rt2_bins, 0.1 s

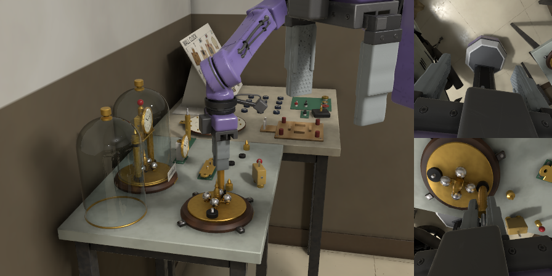R 392 -381 105, 0 0 -100, -20 -98 0, 15. L 531 125 414, 0 0 -100, 0 -100 0, 94. Base. Camera 836 473 551, -40 -84 -37, -90 44 -2

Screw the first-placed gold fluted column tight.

0 128 128 128 128 128 86 255 128 128 128 128 128 128 0 128 128 128
